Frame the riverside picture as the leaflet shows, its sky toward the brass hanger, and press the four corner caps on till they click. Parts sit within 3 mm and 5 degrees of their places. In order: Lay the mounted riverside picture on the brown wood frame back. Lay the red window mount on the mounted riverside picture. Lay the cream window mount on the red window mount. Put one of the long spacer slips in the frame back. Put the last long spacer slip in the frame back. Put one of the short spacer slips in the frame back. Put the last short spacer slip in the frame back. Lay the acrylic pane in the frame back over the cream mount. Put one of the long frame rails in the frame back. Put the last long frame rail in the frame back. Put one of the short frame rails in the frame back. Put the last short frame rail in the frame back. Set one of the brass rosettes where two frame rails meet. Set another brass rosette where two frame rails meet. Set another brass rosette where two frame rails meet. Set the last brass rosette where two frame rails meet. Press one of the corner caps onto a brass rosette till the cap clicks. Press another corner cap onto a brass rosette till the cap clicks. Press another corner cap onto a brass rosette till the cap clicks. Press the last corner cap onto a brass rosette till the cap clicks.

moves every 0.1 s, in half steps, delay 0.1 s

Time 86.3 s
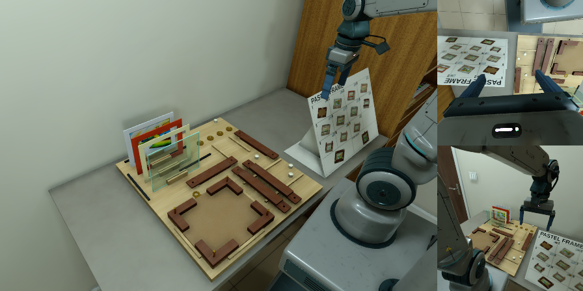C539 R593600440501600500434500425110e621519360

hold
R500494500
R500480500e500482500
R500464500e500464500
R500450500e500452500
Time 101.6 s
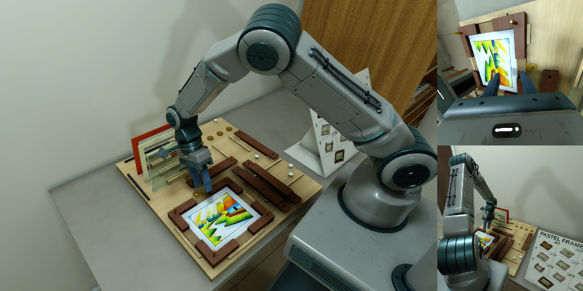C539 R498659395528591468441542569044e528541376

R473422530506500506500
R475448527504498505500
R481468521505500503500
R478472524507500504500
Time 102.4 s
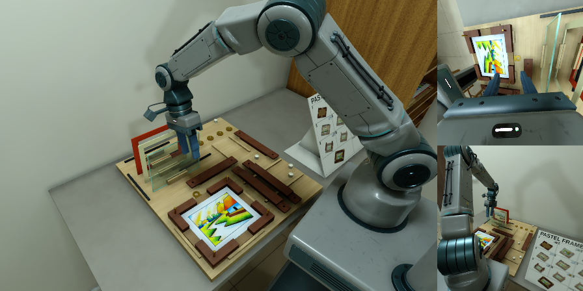C539 R488637407521595477438531572044e534533376

R475482527507500504500
R461486542509500508500
R443484563513500513500
R426486581516500515500
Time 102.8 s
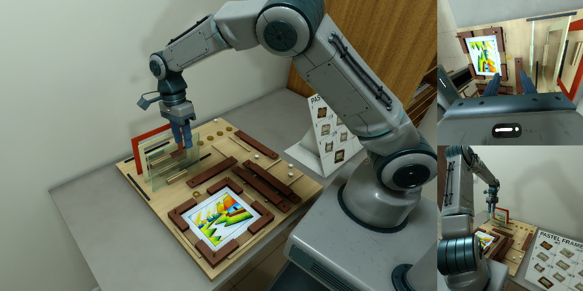C539 R480632415516597483437523574044e533535378

R419490588521500516500
R421494585521500516500
R433496571516500515500
R456500550511500512500
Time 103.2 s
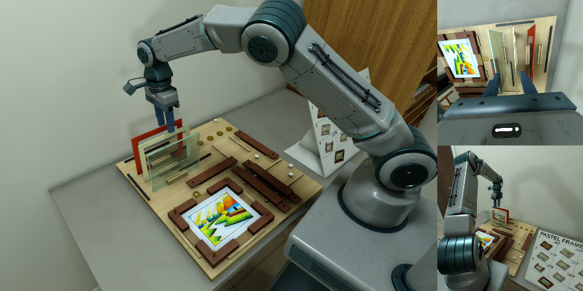C539 R465630432506600496435507576044e527544385

R473504530507500507500
R486512515
R493520507
R498518503
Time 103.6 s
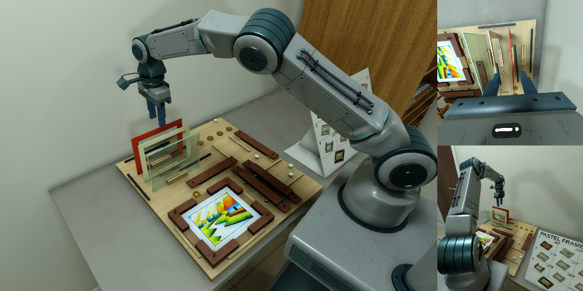C539 R460631437502600500435501576044e526547386

hold
R500500500502500501500
hold
hold
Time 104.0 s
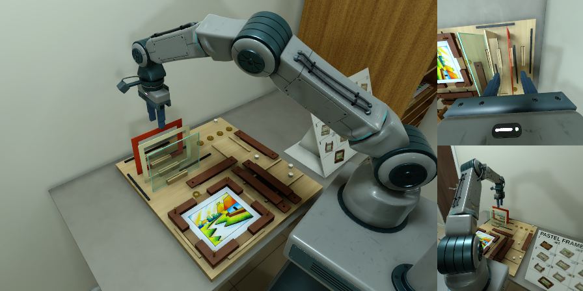C539 R459633438501600500435501576044e525548387

R500514500
R499530502499500502500
R499542502
R501538503
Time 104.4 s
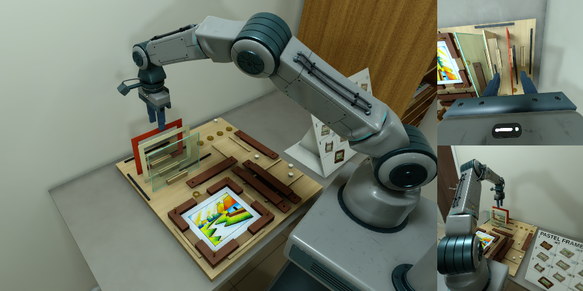C539 R459636438501600500435500576044e525549387

R502524501
hold
R500502500
hold
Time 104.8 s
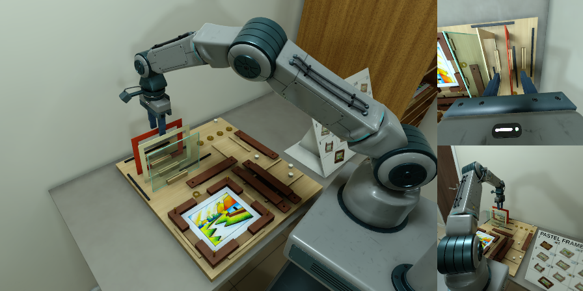C539 R459641438500600500435500576044e524551388

R500500500
R500498500502500501460
R500498500502500501460
R500500500500500500460
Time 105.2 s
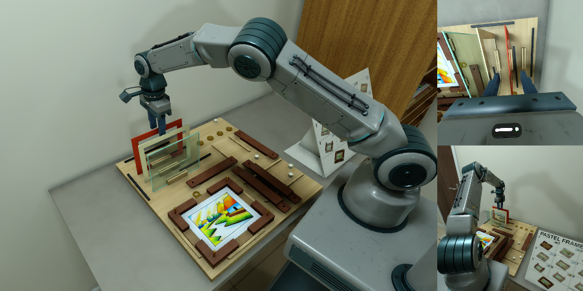C539 R459641438500600500435500576044e524551387

hold
hold
R500500500500500500460
R500500500500500500489
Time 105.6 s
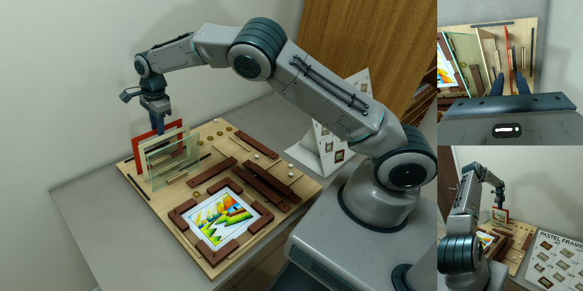C539 R459641438500600500435500576011e524551387

hold
R503492499
R501478498
R501452498
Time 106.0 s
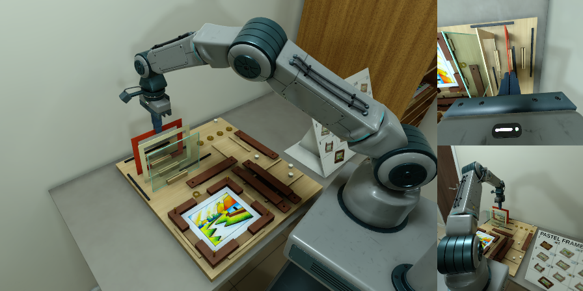C539 R459640438500600500435500576001e524550387

R502424497
R506400494
R509384489e526454481
R514376485e527452480
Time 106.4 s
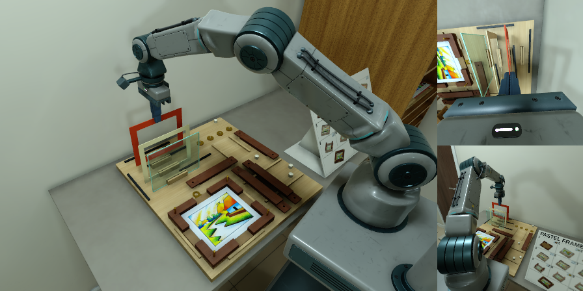C539 R460624437500600500435500576001e528543385

R516372482e531454482
R522378476498500499500
R532392466495500497500
R540422457494500494500
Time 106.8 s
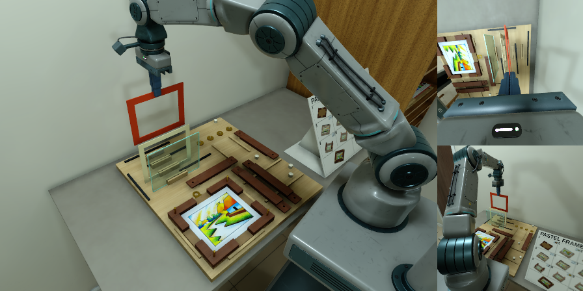C539 R463602434500600500435500576001e533535382

R543460456493500493500
R538490463493500493500
R527502472494500494500
R531508467493500493500
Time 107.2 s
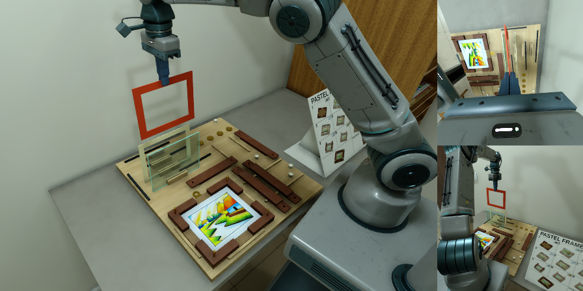C539 R471592426504600496435506576001e540527378

R546516451488500492500
R564526434487500491500
R578536424485500490500
R581548419483502489500
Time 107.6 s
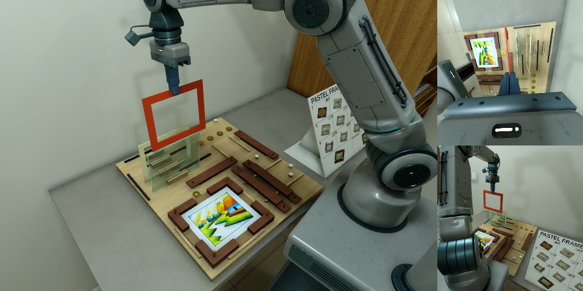C539 R480595417509599489435514575001e546522374

R578558420482502488500
R576566423482502491500
R572572425482502491500
R573576428483502494500
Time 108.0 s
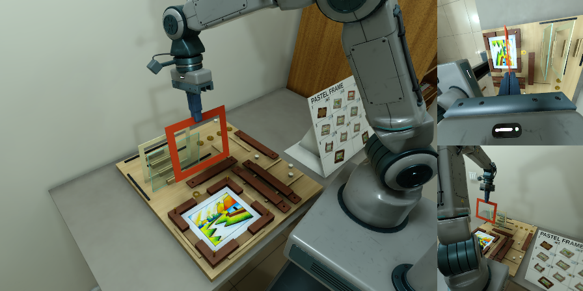C539 R496606400516596477438527573001e554516369

R570580429483502494500
R563580436484502495500
R551582447487502494500
R533572467
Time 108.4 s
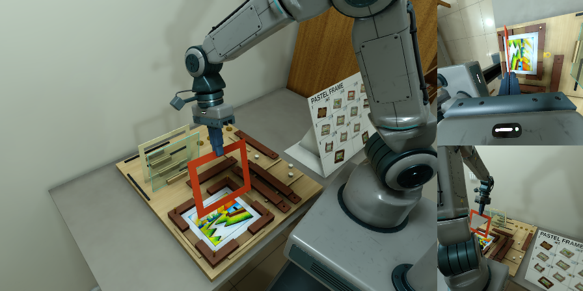C539 R510622386519592466440539570001e556514368

R517556485497500498500
R505532496
R500514500
hold
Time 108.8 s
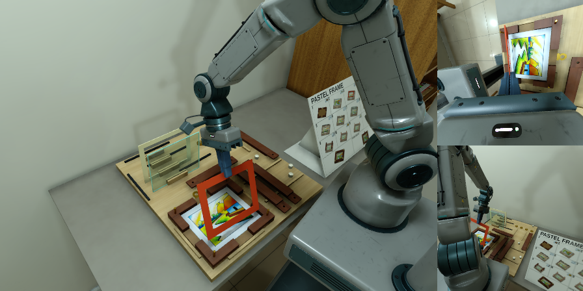C539 R514634381521590463441542569001e552517369

R502500501
hold
hold
hold
R501506498498500499500
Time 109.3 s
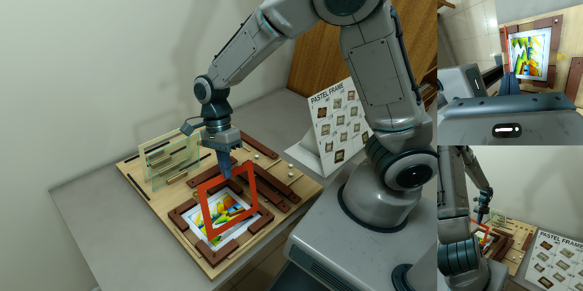C539 R515634381521590463441542569001e551517369

R502514497e486510496
R502520497
R502520497
R506512502
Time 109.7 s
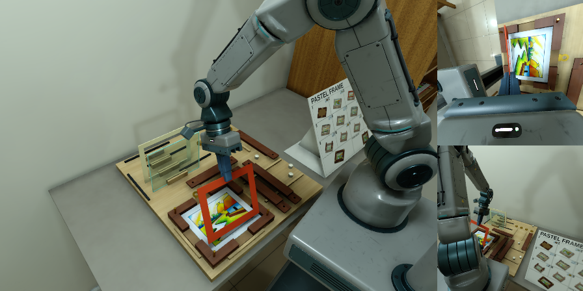C539 R515637381521590462441543569001e550519368

R507504504
R504502500501498498500
R500504493503496495500
R498506489504496493500
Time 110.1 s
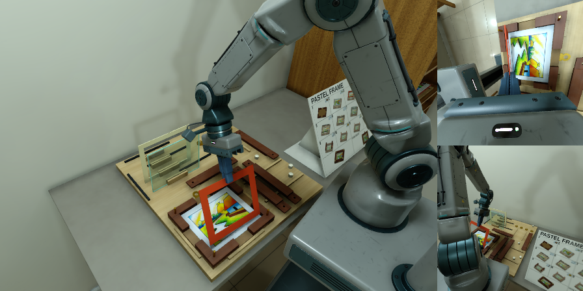C539 R516639381522590462441543568001e549519368

R498506489506496494500
R499508487506496494500
R500512486506496494500
R503512485503498495500
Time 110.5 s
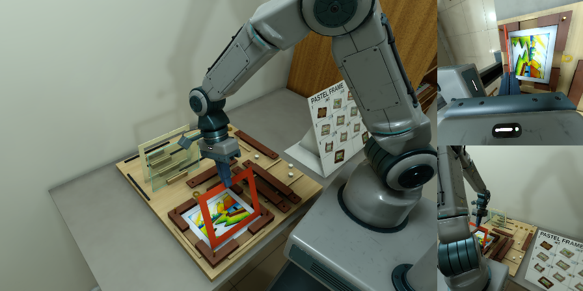C539 R515640378527590467441543568001e547520366

R503506488
R504502491
hold
hold
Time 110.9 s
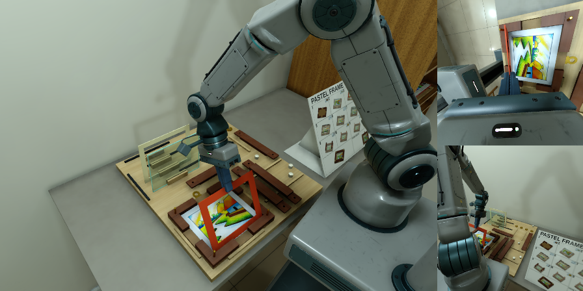C539 R516641376528590468441543569001e546521364

R501500498
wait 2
R500500500500500500540
R500500500500500500540
R500500500498500499526
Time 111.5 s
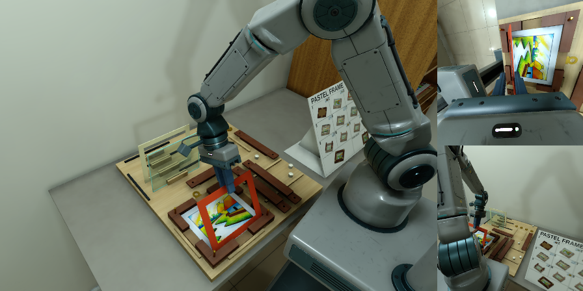C539 R516641376528590468441543569034e546521364

hold
R497504505500500500500
R490512512
R482526524
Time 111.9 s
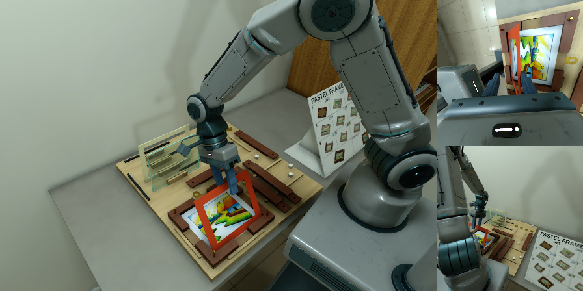C539 R515642376529590468441543568045e546521364

R473540535
R468552539
R468560539
R471564534
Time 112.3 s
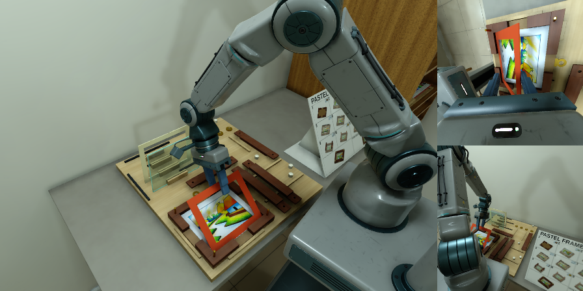C539 R510650383529590468441543568045e538528367

R476568530
R480566523
R485560519
R489550514
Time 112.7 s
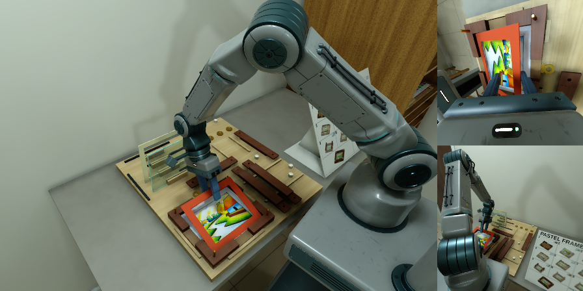C539 R505665389529590468441543568045e527541373

R491540511
R491526511
R491514511
R491500511
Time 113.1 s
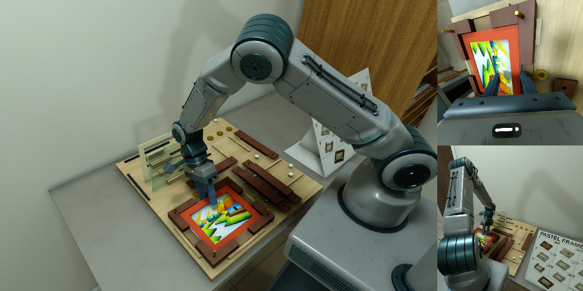C539 R503671391529590468441543568045e524546375

R490486512
R489474514
R490468512
R493474510
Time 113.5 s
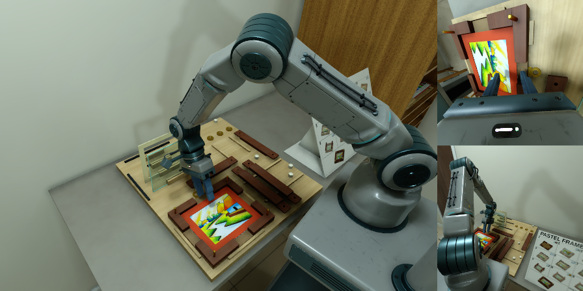C539 R501668393529590468441543568045e524546376

hold
hold
hold
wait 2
R496486502
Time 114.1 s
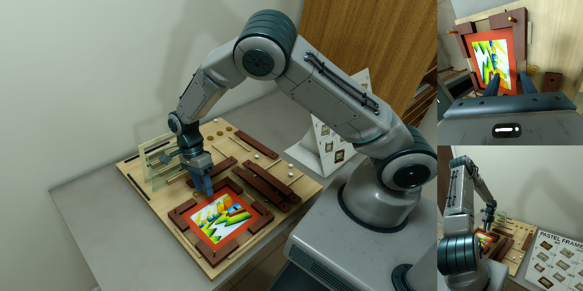C539 R500666394528590468441543568045e525545376

R494466506502500501500
R487434513503500502500
R484410518504500505500
R476408525507500507500
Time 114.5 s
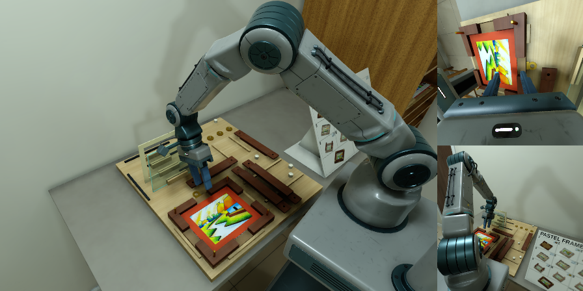C539 R498654397527591469440541569045e530538375

R474422529507500507500
R476450525507500504500
R481468521505500503500
R476470525508500505500
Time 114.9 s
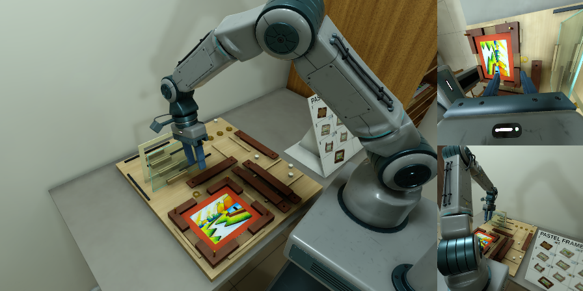C539 R493643401524594474439535571045e533533374

R468460534509500508500
R467460533509500508500
R472468532507500507500
R475478527507500507500
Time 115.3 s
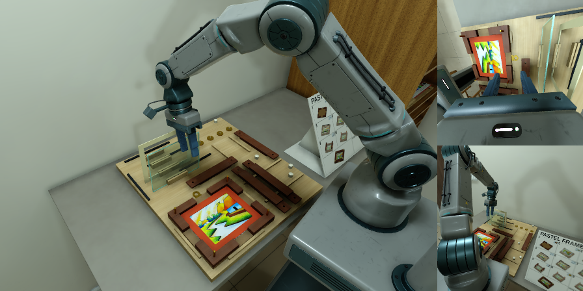C539 R487636407519596479437528573045e535532374

R470482531509500508500
R454484549514500511500
R435484567518500516500
R424488580521500519500
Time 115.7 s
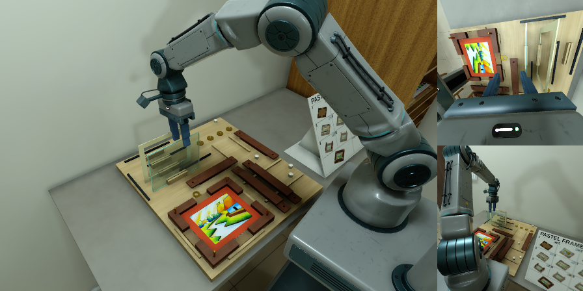C539 R478632418510599488436516575045e533534376

R427492576521500519500
R447506556517500514500
R472518529509500508500e483522501
R491516511
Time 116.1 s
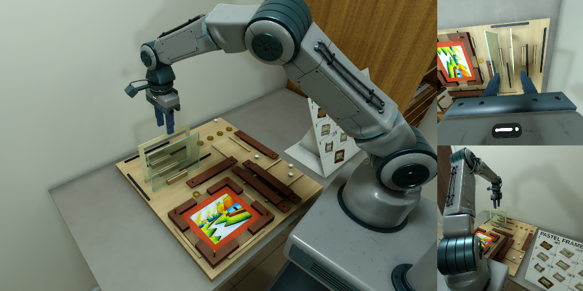C539 R467632429501600499435501576045e529539379

hold
hold
hold
R500500500
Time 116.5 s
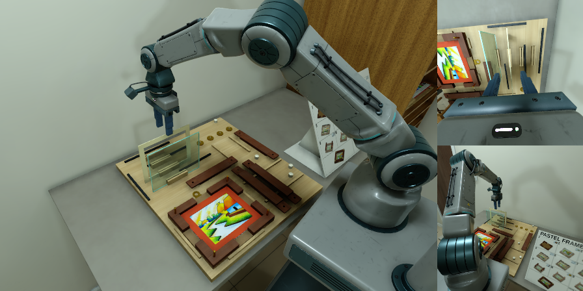C539 R466633429501600500435501576045e529540379

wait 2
R499516502
R499530502
R501542503
R502538501502500501500
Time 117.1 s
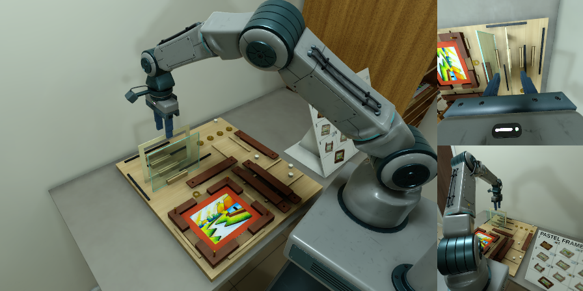C539 R466638430501600500435501576045e527542379

R500524500
R500508500
hold
hold
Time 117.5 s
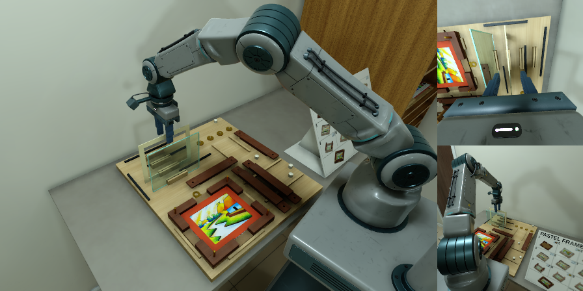C539 R466641430500600500435500576045e527543379

hold
R500500500500500500460
R500500500500500500460
R500500500500500500467
hold
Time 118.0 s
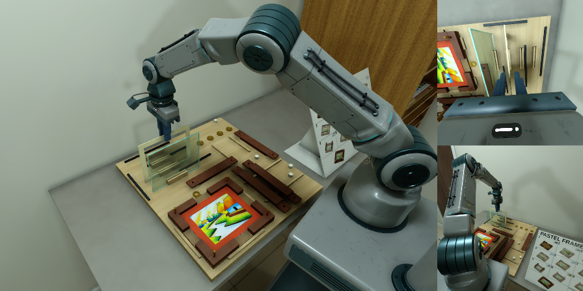C539 R466641430500600500435500576002e527543379

R499498502500500500500
R499486502
R500466500
R501436498
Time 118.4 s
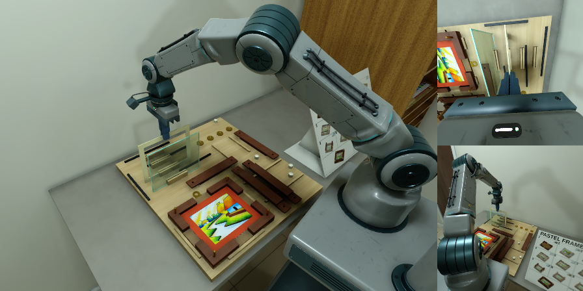C539 R466640430501600499435501576001e527542379

R502410497
R509390489
R516378482
R521372478
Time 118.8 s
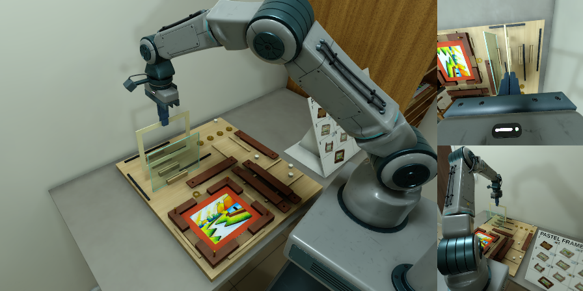C539 R467621428500600500435500576001e534533376

R520374477
R525386473498500496500
R532404466494500494500
R533442467493500493500
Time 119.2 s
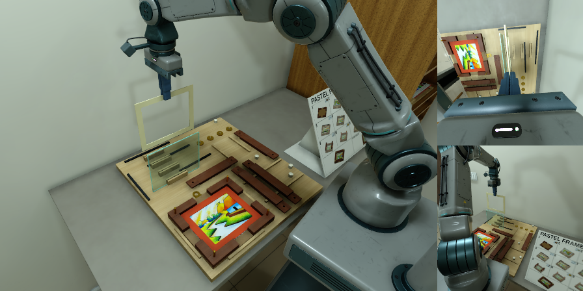C539 R471599424501600500435501576001e541526374

R531478470491500492500
R529504474491500492500
R532514469489500491500
R549528453486500489500
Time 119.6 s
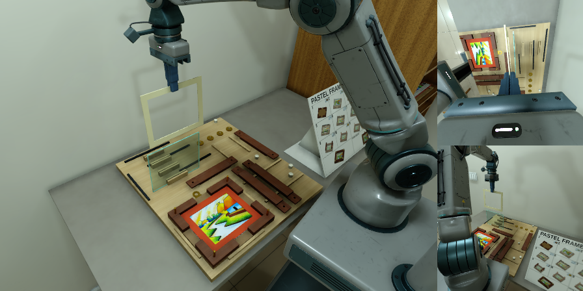C539 R478592417506600494435509576001e547521371

R565544437480500487500
R576558427480502487500
R577568426479502489500
R575574425480502490500
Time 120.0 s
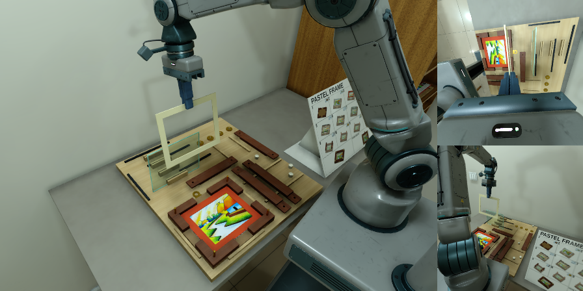C539 R490600406514598483437522574001e551517369

R573578428481502492500
R573580428483502494500e511492486
R571582431484502495500
R558582440487502494500
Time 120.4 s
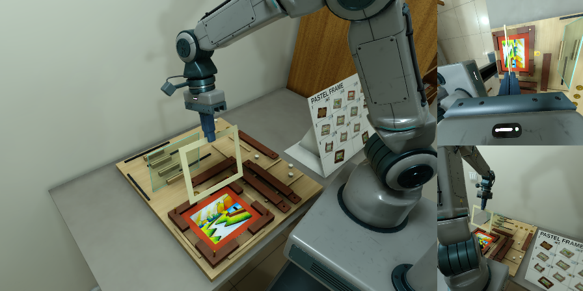C539 R505616391519593470439535571001e555515367

R545580456489502495500
R525566476
R511546490
R501522498
